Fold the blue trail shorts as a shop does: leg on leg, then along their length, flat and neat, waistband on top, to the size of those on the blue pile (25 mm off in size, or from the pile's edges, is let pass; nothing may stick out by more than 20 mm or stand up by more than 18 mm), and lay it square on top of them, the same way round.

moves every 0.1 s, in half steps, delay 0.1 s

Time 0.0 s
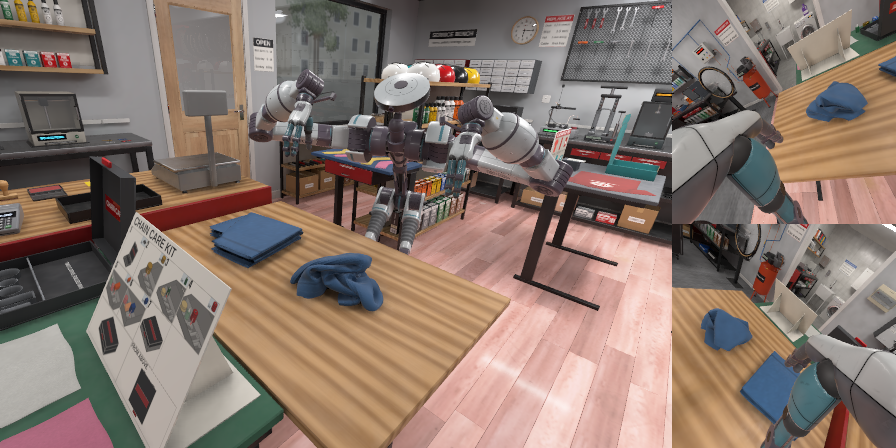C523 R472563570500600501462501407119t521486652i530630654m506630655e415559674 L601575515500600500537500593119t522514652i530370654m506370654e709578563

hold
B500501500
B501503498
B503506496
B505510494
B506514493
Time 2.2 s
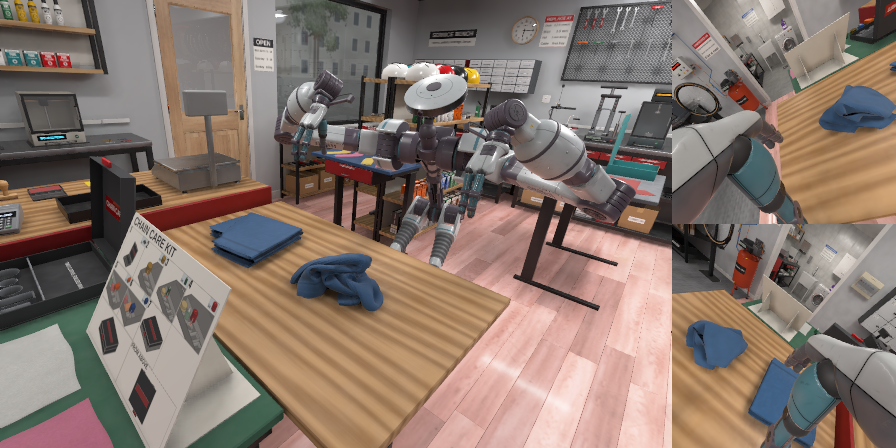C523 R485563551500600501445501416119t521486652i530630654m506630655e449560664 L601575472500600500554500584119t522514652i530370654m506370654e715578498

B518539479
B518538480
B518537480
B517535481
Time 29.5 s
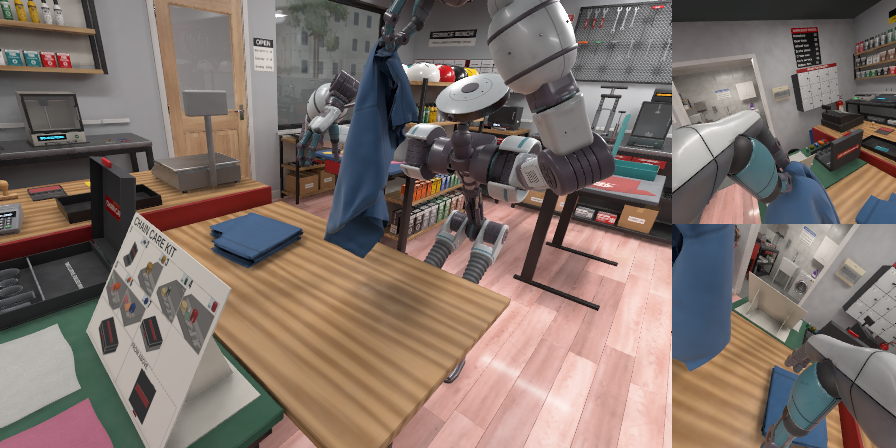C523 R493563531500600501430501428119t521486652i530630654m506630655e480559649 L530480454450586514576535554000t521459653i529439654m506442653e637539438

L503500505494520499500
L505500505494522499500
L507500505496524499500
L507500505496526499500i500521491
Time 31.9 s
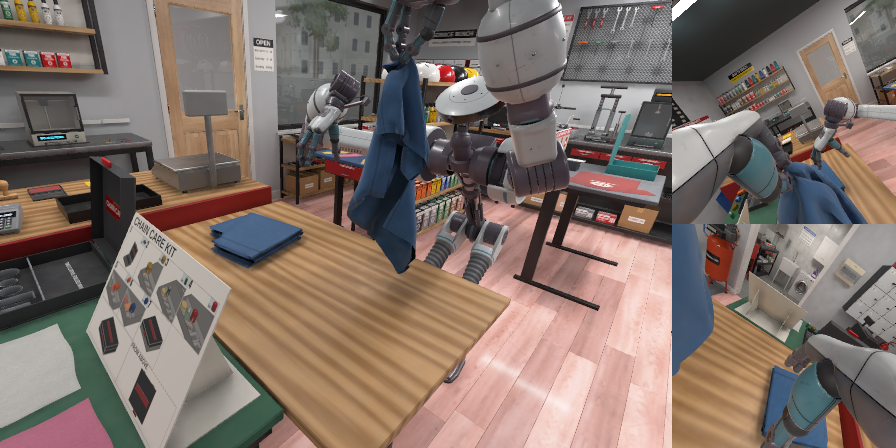C523 R493563531500600501430501428119t521486652i530630654m506630655e479560648 L537485461473591530573540445000t522460653i531439654m506442653e620544444

L503512504495528503500e495488505
L500514502494526501500e505484503
Re502502500 L502516500494522501500e510484500
L502522502496520501500e509490496
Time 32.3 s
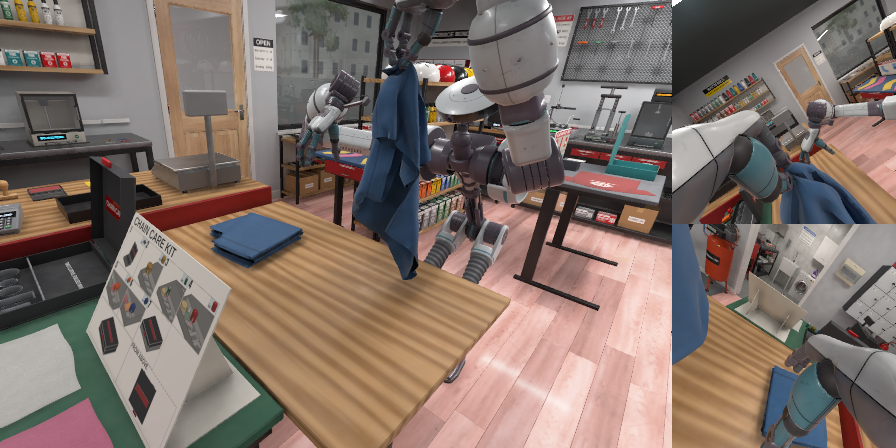C523 R493563531500600501430501428119t521486652i530630654m506630655e480559649 L537488462476592530560539430000t522459653i531439654m506442653e618542446

L500528500498514498500
L500542498498510498500
L498548500498508498500
Re500500500 L500546500498506498500e514524487
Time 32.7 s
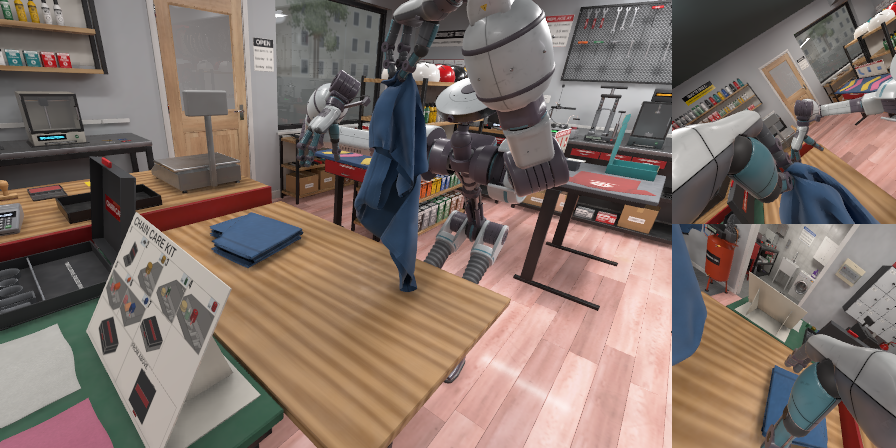C523 R493563531500600501430501428119t521486652i530630654m506630655e479560648 L538495462479593530551537422000t522459653i531439654m506442653e620544444

L500538500499504496500e523512485
L502530500500504498500e518508488
L502520502
L500516500500502498500
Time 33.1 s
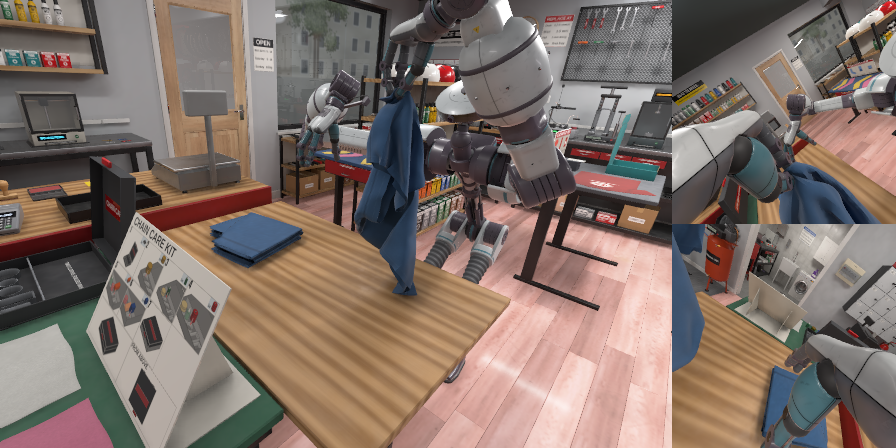C523 R493563531500600501430501428119t521486652i530630654m506630655e480559649 L538504462482594530549535420000t522459653i531439654m506442653e623548442

hold
hold
L500498502
hold
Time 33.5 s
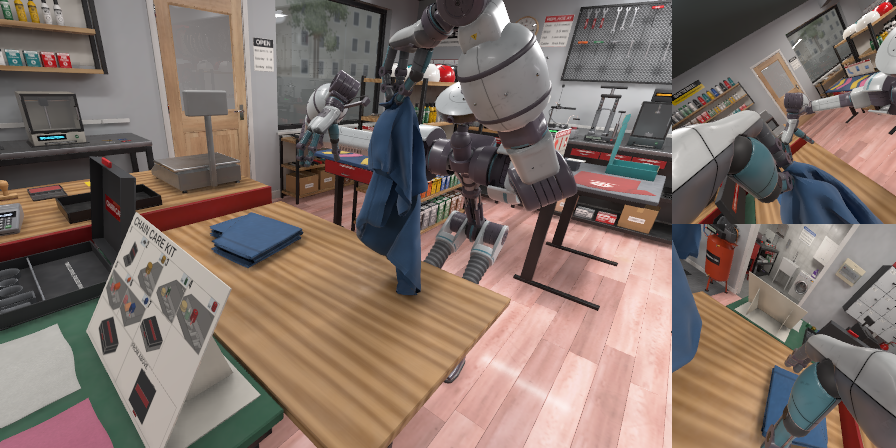C523 R493563531500600501430501428119t521486652i530630654m506630655e479560649 L537506462483594530548534419000t522459653i531439654m506442653e623550441

hold
hold
hold
hold
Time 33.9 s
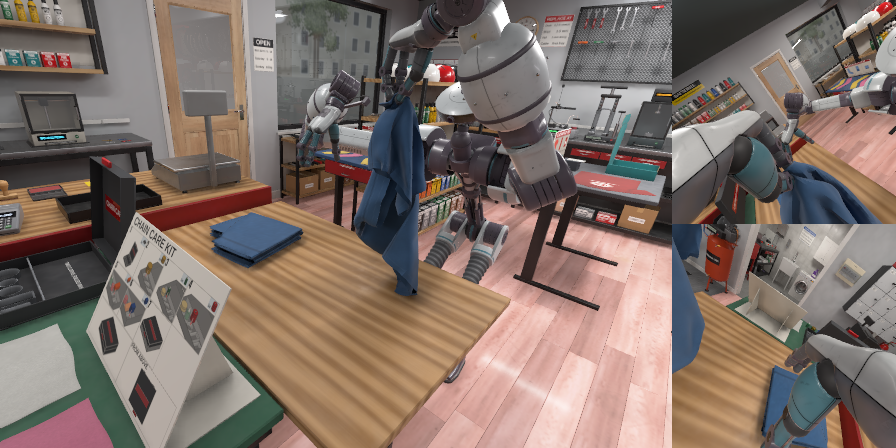C523 R493563531500600501430501428119t521486652i530630654m506630655e480560649 L537506462483594530548534419000t522459653i531439654m506442653e623550441

hold
hold
hold
hold
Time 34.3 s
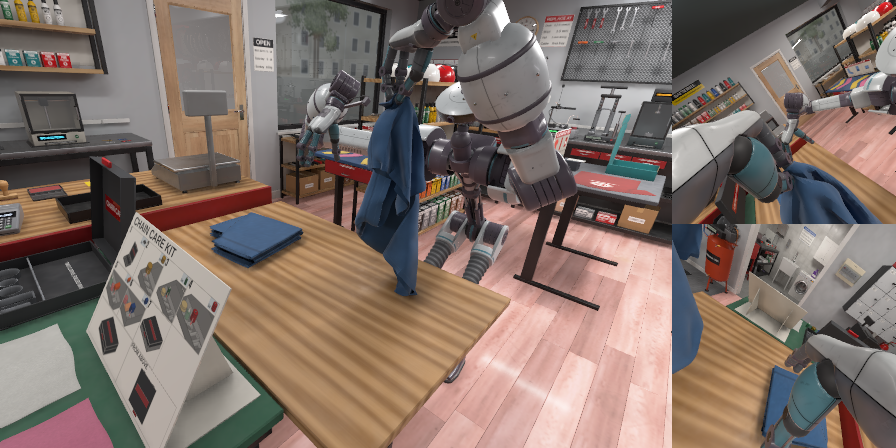C523 R493563531500600501430501428119t521486652i530630654m506630655e480560649 L537506462483594530548534419000t522459653i531439654m506442653e623550441

hold
hold
hold
hold
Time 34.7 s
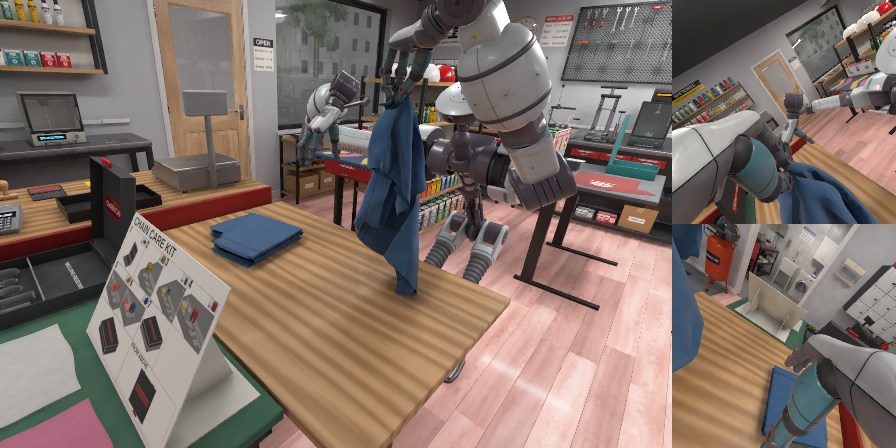C523 R493563531500600501430501428119t521486652i530630654m506630655e480560649 L537506462483594530548534419000t522459653i531439654m506442653e623550441

hold
hold
hold
hold
